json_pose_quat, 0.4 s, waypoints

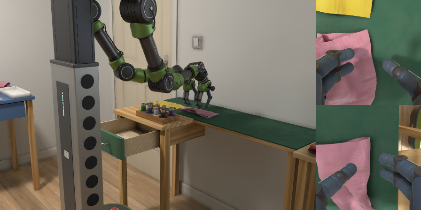R 649 -84 853, 0 0 -100, -100 2 0, 32, tips 0 -25 146, 12 24 147, -12 24 147. L 725 90 833, 25 0 -97, 97 3 25, 40, tips 0 29 145, 12 -28 147, -12 -28 147. Base. Camera -792 -1420 1337, 62 75 -24, 77 -63 0
{"right": {"position": [0.649, -0.084, 0.853], "rotation": [0.000, 0.701, -0.714, -0.002], "gripper": 0.032, "thumb": [0.000, -0.025, 0.146], "index": [0.012, 0.024, 0.147], "middle": [-0.012, 0.024, 0.147]}, "left": {"position": [0.725, 0.090, 0.833], "rotation": [0.090, 0.691, 0.712, 0.087], "gripper": 0.040, "thumb": [0.000, 0.029, 0.145], "index": [0.012, -0.028, 0.147], "middle": [-0.012, -0.028, 0.147]}, "base": [0.000, 0.000, 0.000]}

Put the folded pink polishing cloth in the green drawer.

{"right": {"position": [0.654, -0.083, 0.848], "rotation": [-0.002, 0.701, -0.714, -0.001], "thumb": [0.000, -0.025, 0.145]}, "left": {"position": [0.735, 0.091, 0.801], "rotation": [0.094, 0.688, 0.714, 0.092]}}
